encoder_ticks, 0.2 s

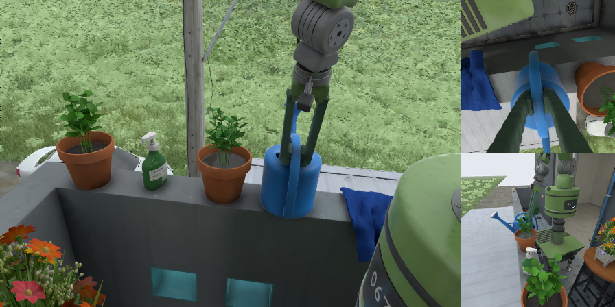R joints 62 30 137 -95 11 133, 225 -422 179, -6 -31 -95, 98 -19 0, 18. Torso joints 160. Camera 419 245 552, -5 -87 -49, -100 4 4
2752,2386,3608,966,2178,3558,18,160

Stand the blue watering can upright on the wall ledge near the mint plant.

2748,2387,3610,943,2184,3584,45,159
